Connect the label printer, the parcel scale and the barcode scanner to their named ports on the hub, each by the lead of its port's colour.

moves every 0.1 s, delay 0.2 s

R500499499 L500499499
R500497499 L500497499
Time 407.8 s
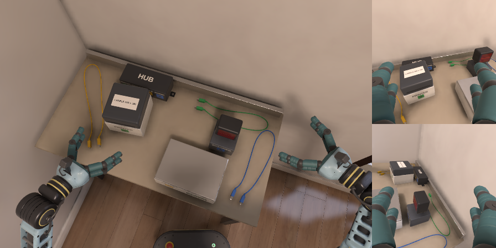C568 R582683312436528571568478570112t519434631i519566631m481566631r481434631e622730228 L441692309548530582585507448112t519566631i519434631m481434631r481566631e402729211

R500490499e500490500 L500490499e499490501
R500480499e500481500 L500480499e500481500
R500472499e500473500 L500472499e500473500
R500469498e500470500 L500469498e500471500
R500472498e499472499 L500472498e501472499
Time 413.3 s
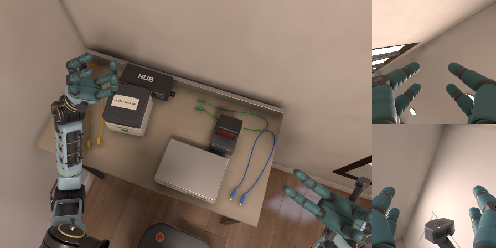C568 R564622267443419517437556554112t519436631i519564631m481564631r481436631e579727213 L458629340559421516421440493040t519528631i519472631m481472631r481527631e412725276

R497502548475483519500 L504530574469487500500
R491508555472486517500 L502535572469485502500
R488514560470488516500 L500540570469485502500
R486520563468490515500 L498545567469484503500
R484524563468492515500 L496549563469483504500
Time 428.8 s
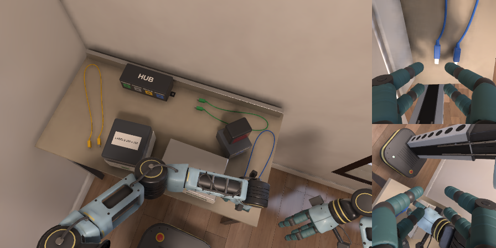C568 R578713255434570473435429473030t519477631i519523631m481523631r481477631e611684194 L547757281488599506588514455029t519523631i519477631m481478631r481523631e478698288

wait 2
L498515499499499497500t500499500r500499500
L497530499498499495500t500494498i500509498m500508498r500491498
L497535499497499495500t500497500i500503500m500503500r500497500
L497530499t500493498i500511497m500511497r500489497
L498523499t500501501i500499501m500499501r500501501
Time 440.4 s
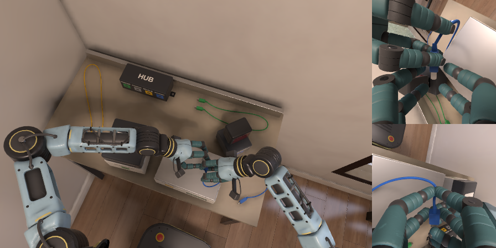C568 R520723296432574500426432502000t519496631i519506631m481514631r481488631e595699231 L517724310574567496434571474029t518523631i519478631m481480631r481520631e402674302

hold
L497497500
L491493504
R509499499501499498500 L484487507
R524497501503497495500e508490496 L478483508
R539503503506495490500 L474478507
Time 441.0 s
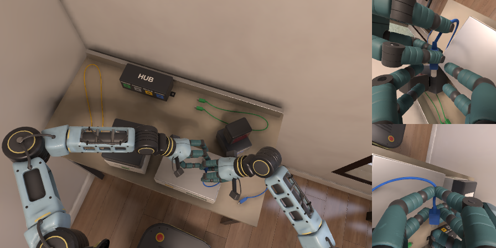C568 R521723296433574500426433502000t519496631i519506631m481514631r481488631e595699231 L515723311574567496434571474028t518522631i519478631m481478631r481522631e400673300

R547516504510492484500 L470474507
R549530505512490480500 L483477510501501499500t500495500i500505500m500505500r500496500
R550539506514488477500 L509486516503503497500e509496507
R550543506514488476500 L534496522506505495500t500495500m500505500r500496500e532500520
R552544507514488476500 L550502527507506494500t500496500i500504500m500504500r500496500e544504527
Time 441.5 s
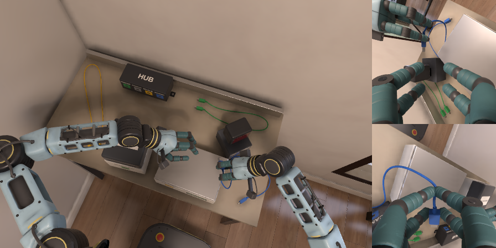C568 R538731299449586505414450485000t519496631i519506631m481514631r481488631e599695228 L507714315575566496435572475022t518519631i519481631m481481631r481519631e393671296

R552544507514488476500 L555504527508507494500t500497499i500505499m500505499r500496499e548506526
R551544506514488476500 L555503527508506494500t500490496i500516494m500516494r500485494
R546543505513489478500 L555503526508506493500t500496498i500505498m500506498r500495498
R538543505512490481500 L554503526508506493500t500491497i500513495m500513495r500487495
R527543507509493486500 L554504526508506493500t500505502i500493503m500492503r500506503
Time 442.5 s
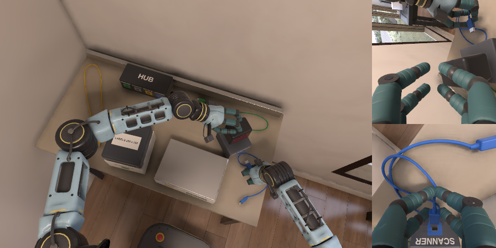C568 R568766306488597523410499456000t519496631i519506631m481514631r481488631e600700222 L549718338584554493446584502012t518514630i519486631m481486631r481514630e433682309

L505520501
L501513500
hold
hold
hold
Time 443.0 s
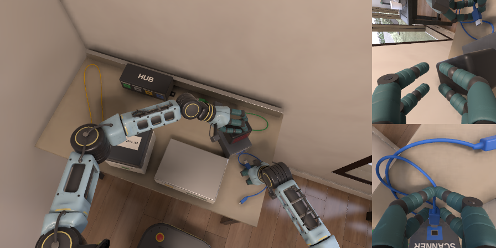C568 R567766306489597523410500457000t519496631i519506631m481514631r481488631e599700222 L552724339584553493447585504014t518515631i519485631m481485631r481515631e437687308

hold
hold
hold
R499499500 L498498500
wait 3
R499499499
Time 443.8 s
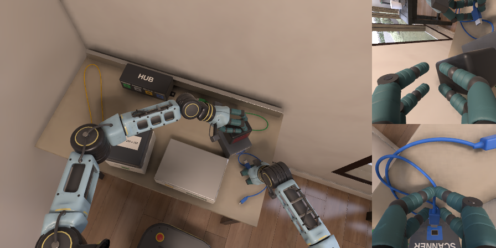C568 R567766306489597523410500457000t519496631i519506631m481514631r481488631e599700222 L552724339584553493447585504014t518515631i519485631m481485631r481515631e437687308

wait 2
L499501498
Rt500534472 L499504498
L499507499
L499508499
L500508499
L500510499
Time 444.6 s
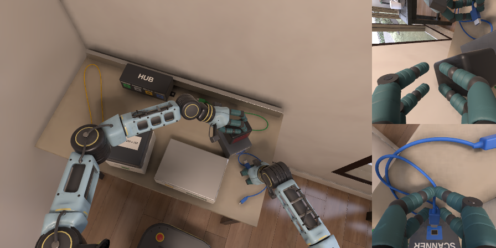C568 R567766306489597523410500457000t519496630i519506631m481514631r481488631e599700222 L552725339584553493447585504013t518514631i519485631m481485631r481514631e437687308

L500510499
L500510499t501504501r500504501
L501510499t501506501
L501511499t501508501r500507501
Lt500509502r500508502
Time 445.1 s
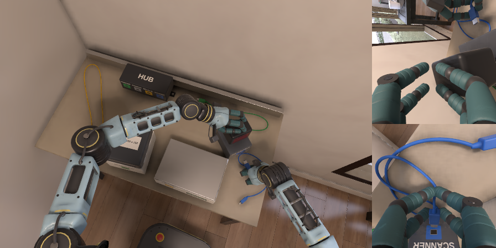C568 R567766306489597523410500457000t519496630i519506631m481514631r481488631e599700223 L551726339584554493446584505008t519510629i519485631m481485631r481510630e438688308

Lt500511503r500509502
Lt500512503r500510502
Lt500513503r500511502
Lt500513503r500512503
Lt500514503r500512503
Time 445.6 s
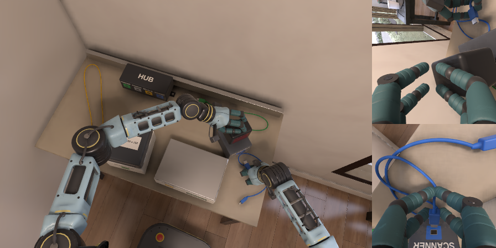C568 R567766306489597523410500457000t519496630i519506631m481514631r481488631e599700223 L552726339583555493445584505009t519511629i519485631m481485631r481511629e438687308

R499500502 Lr500512503
R496502509500500497500 Lt500514503r500512503
R493503516500501495500 Lt500514503r500512503
R492503518 Lt500514503r500513503
R492501517 Lt500514503
R494500513 Lt500515503r500513503
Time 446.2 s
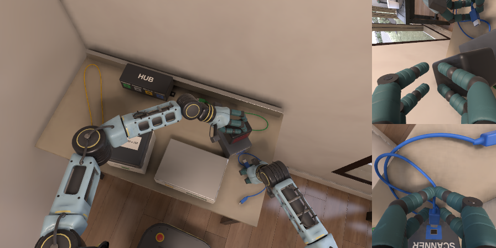C568 R565767309492597523410503457000t518496630i519506631m481514631r481488631e597701227 L552726339583555494445583505012t519513630i519485631m481485631r481513630e439687308

R496500511 L499511498
R497500509 Lr500513503
R497501508 Lt500515503r500513503
R496500507 Lr500513503
R497500507 Lt500515503r500513503
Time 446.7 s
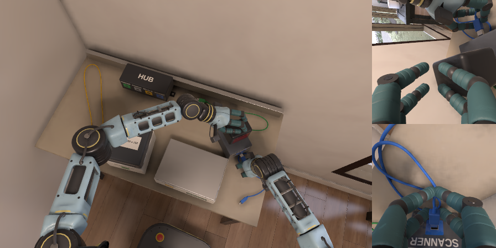C568 R564767314493597523410504457000t518496630i519506631m481514631r481488631e594701231 L552725339583555494445584505013t519514631i519485631m481485631r481514631e438687308

R497500507
R497500508
R496500509 L499512499r500513502
R496499510
R496499509 Lt501515502
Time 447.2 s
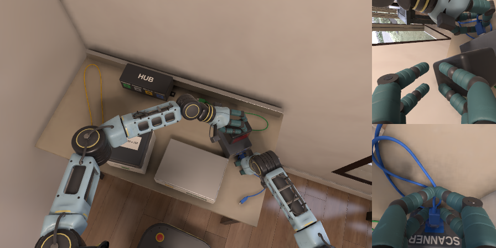C568 R563767316493597523410504457000t518496630i519506631m481514631r481488631e592702233 L552725339584554494446584505013t518515631i519485631m481485631r481515631e438687308

R495499510
R495499510501500500500
hold
Lt500514503
hold
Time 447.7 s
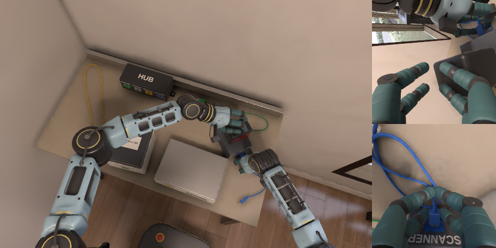C568 R562767317493597523410504457000t519496630i519506631m481514631r481488631e591702234 L552725339584554494446584505014t519516631i519485631m481485631r481516631e438687308

Lr500511502
hold
R498499505 Lt501514503
R499499503
R499499501
R500499499 Lr500511503
R500499499 Lr500511503
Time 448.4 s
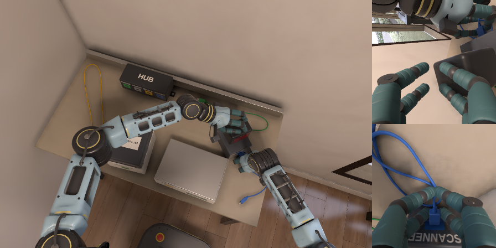C568 R562767317493597523410504457000t519496630i519506631m481514631r481488631e591702234 L552725339584554494446584505014t519515631i519485631m481485631r481516631e438688308

Lr500511503
Lt500514503
hold
hold
Rt500531477i500457460m500455463r500544462 L499508499
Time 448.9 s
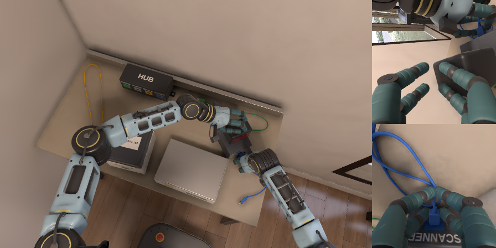C568 R562767317493597524410504457000t518496630i519506631m481514631r481488631e591702234 L552725339584554494446584504013t519515631i519485631m481485631r481515631e438687308

R500498500t500514490i500475482m500471483r500528483 L499503499t500520501i500494500m500494500r500517501
R500494499t500491499i500503498m500497498r500501498 L499495499t500534498i500482500m500482500r500532499
R500487499t500483500i500515500m500507500r500491500 L498488498501501499500t500549494i500471500m500471500r500547495
R500475499t500482501i500519501m500508500r500489500e507488501 L494488498507503501500t500552491i500471500m500471500r500552491
R499466498500498499500t500489501m500504500r500492500 L490493497514506503500t500545492r500547489
R497468488499486497500t500494501i500508501m500505500r500494500 L488500497520508505500t500536492r500538489
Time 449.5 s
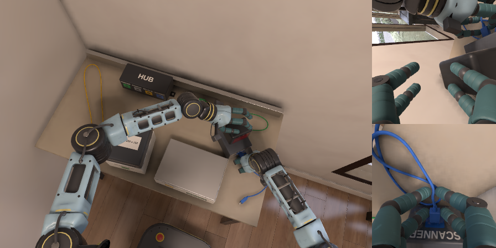C568 R562763317493597524410504457019t518482630i519516630m481519631r481482631e593700233 L553720339584554494447584506063t519541630i519462631m481461632r481541631e437685309

R495474478498473495500t500499500i500502500m500502500r500498500 L487504498523510506500t500530492r500530490
R495484472497463493500 L487507498523510507500r500523492e491487502
R494491472496459492500 L488507498523510506500t500527492r500501501e492487502
R493495471496457492500 L488507498524510506500t500526493r500483506
R493496471496457492500 L487508498524510506500r500478507
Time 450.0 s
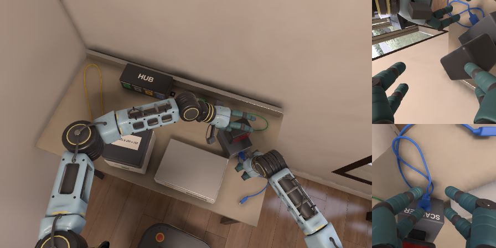C568 R561753308493598519430509429030t518477631i519523631m481523631r481477631e598694229 L549717337579561501443574537085t519552629i519451631m481451631r481572624e434679310

R493496469496457492500 L491504498524511505500t500498501r500481505
R494495466497458492500 L490502495523510505500t500479507
R494494465497458492500 L490503493523510505500t500476507
R494495465497458492500 L490505493523509505500t500484504
R493496467496458492500 L490508495523510506500t500492501
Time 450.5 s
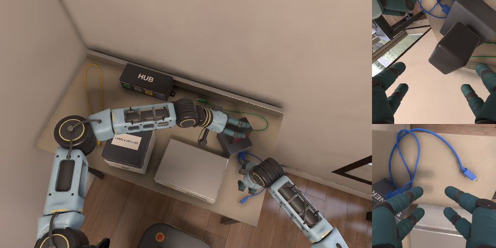C568 R559751296495599511486511402030t518477631i519523631m481523631r481477631e602691225 L544720337575566511445551566090t519557630i519451631m481451631r481550631e429675310

R494497468496458492500 L491511495523510506500
R494498470496458492500 L490512496523510506500
R494499472496459492500 L490513495523509506500
R494507474497465494500 L490514495523509505500
R495514476497473495500 L492516495521509505500
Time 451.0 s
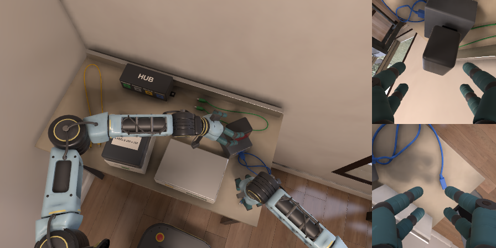C568 R557750283502600506545504411030t518477631i519523631m481523631r481477631e605689221 L540724335571566523453521586082t519549631i519451631m481451631r481550631e427674310

R497514483498483497500 L501521499515506504500
L510525503
L516525507503501501500e523510501
L518522508
L517518507
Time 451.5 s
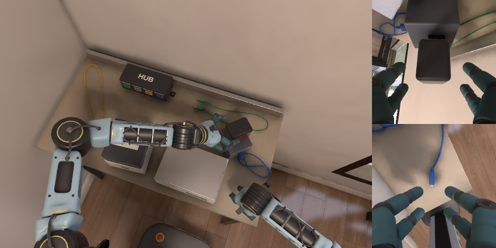C568 R556754276506600504567500425030t518477631i519523631m481523631r481477631e605689219 L541733336570565530460501591082t519549631i519451631m481451631r481550631e429678310

L516516506
L516514506
L515514506t500495500i500505500m500505500r500494500
L511510504
Lt500495500i500505500m500505500r500494500
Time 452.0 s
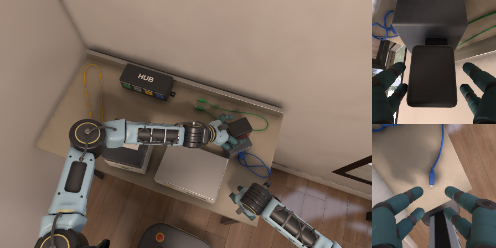C568 R556754276506600504566500425030t518477631i519523631m481523631r481477631e605689219 L549741339570565530460501592078t519547631i519453631m481453631r481547631e438681309

Lt500495500i500505500m500505500r500494500
Lt500495500i500505500m500505500r500494500
Lt500495500i500505500m500505500r500494500
Lt500495500i500505500m500505500r500495500
Lt500495500i500505500m500505500r500495500
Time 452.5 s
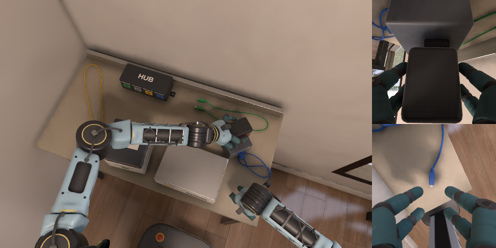C568 R556754276505600504566500425030t518477631i519523631m481523631r481477631e605689219 L550742340570565530460501592065t519540631i519459631m481459631r481540631e440682309

Lt500495500i500505500m500505500r500495500
Lt500495500i500500501m500499500r500495500
Lt499500500i500499500m500499500r500499500
Lt500488498i500519497m500519497r500482497
Lt500476494i500539488m500539489r500465489
Lt500468489i500551478m500551479r500453479
Li500549479
hold
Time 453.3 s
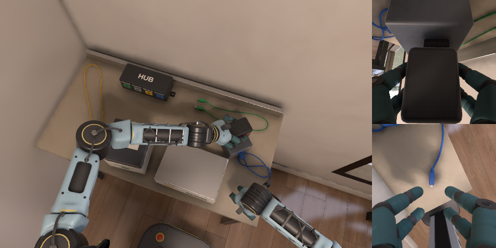C568 R556754277505600504566500425030t518477631i519523631m481523631r481477631e605689219 L550742340570564530460501592053t518533630i519464631m481464631r481533631e440682309

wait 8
R497513500500502500500t500501500i500497499m500496499r500503499 L499498499t500471491i500546482m500546482r500457481
R495525500501505500500t500509498i500485496m500485495r500515496 Lt500472491i500544483m500544483r500459482
R493534501501506500500t500503500i500495499m500495499r500505499 L498498499500504500500t500473492i500543484m500543484r500460484
R494533500501505500500t500511496i500484494m500483494r500517494 L498498500500508500500t500474492i500542485m500542485r500461484
R495527500t500502500i500497500m500497500r500503500e494510505 L497498501500512500500t500475493i500541486m500541486r500462485
R497522499t500497502i500506503m500506503r500494503e496506504 L497498502500516500500
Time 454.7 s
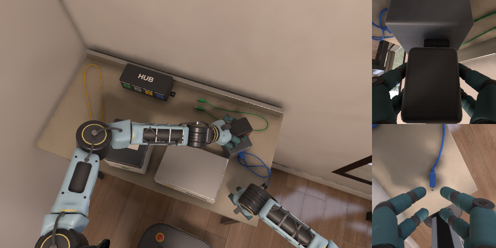C568 R555762277506600504563500422017t518482630i519515629m481514629r481485629e603693221 L550742340571564529461501592053t518533630i519463631m481463631r481533631e440681309

R498518499500501500500t500494503m500511504 L497498503500518500500t500476493i500541486m500540486r500463486
R499515499t500501502i500501503m500501503r500499503 L497498503501519500500t500477494m500540487
R499510500i500497501m500497501r500503501 L498498503501520500500i500541487r500464487
Rt500505500r500505500 L498498502501520500500
Rt500506500i500495500m500495500r500505500 L497498501500518500500
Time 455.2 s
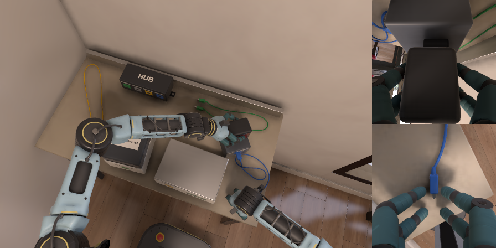C568 R554771277506600504561500421017t518483631i519516631m481516631r481484631e602696222 L550742341575565514481501598053t519532630i519463631m481463631r481532631e441680309

Rt500506500i500495500m500495500r500505500 L497498500500515499500
Rt500501500i500499500m500495500r500505500 L498499499500511499500
Rm500495500r500505500 L498501499t500483496i500532491m500531492r500472492
Ri500500499m500495500r500505500 Lt500494500i500511499m500511499r500490499
Rt500506498i500492497m500495498r500505498 Lt500501500i500499500m500499500r500501500
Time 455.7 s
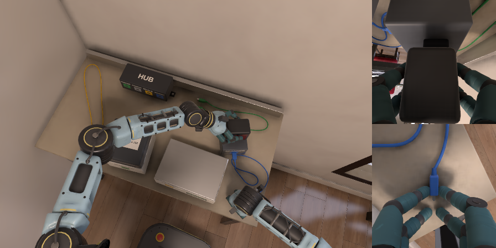C568 R554771277505600504561500421010t518487632i519513632m481509631r481491631e602696222 L550742342577564499501501600053t519532630i519463631m481463631r481532631e441688308

Rt500515493i500479490m500484491r500517491 Lt500503500i500497500m500497500r500503500
Rt500523488i500468481m500473481r500528481 Lt500505500i500495500m500495500r500505500
Rt500524486i500465477m500469477r500531477 Lt500513500i500489500m500489500r500513500
R500500499t500523487m500470478r500530478 Li500491499m500491499
Rt500522488m500471479 Lt500507500i500497499m500497499r500508500
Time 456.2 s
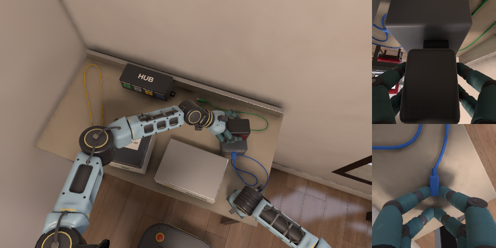C568 R554772277505600504561500421006t518490630i519512631m481505630r481495630e602696222 L549742342577564497503501600062t519537630i519458631m481459631r481537631e442688308

Li500501500m500501500
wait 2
Lt500500501
L499499499
L495496499
L490491499
L481484500e481488504
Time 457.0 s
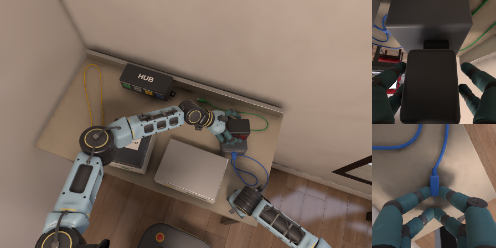C568 R554772277506600504561500421005t518490630i519512631m481505630r481495630e602696222 L549742342577564497503501600076t519546631i519454631m481454631r481546631e441688308

L473476500
L465467501
L461462501
L470471500
L483483500
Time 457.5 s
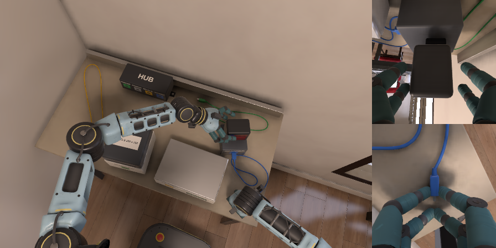C568 R554772277506600504561500421005t518490630i519512631m481505630r481495630e602696222 L540734342577564497503501600076t519546631i519454631m481454631r481546631e429682309

hold
hold
L500499499
hold
R499489499 L491495493495495501500t500489500i500511500m500511500r500488500
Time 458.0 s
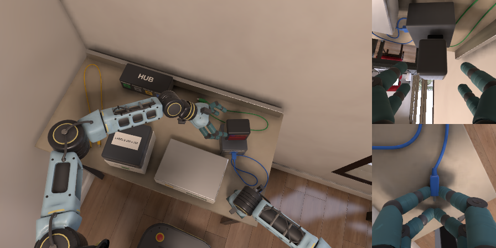C568 R554772277506600504561500421005t518490630i519512631m481505630r481495630e602696222 L534728342577564497503501600076t519546631i519454631m481454631r481546631e425680309

R499469500 L476488484485487503500e475483497
R495450504498504501500 L461481475475479504500t500489500i500511500m500511500r500488500
R488442508495511501500 L452476469470474505500t500488500i500511500m500512500r500488500
R481444514491520502500 L449476467467473505500t500488500i500512500m500512500r500488500
R476451520488526503500 L449476467467473506500t500496500i500505500m500504500r500496500
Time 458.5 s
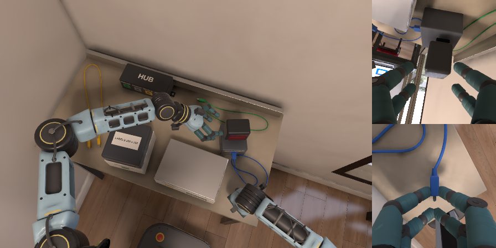C568 R552757279505600501556498417005t518490630i519512631m481505630r481495630e603692223 L522722335575567498479526594047t519530632i519467632m481468632r481532631e414674307

R472459524485531504500 L450477467466473506500t500492498i500512497m500512497r500488498e454484476
R469467526484533504500 L450476467466473506500t500497500i500505500m500505500r500496500e456485473
R468473526484534504500 L450476466466473506500t500491498i500513497m500513497r500488497
R469477525485534504500 L450475466467473505500t499500500i500500501m500500501r500500501
R470479524485534504500 L450475466467473505500
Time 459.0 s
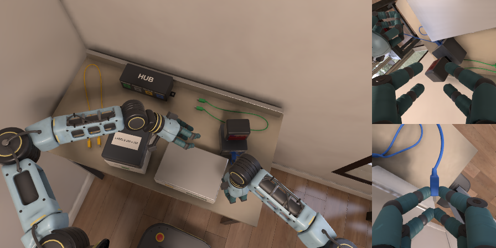C568 R540741288495598479515480403005t518490630i519512631m481505630r481495630e593689239 L501713321571570494445561557024t519520630i519480630m481481630r481520630e394667296

R471480524485534504500 L450476466467473506500t500503501i500496501
R471481525485534504500 L459481472472478505500
R471481525485534504500t500521489i500465476e469494523 L475488482482486503500
R471481525485534504500e470492521
R471481525485534504500
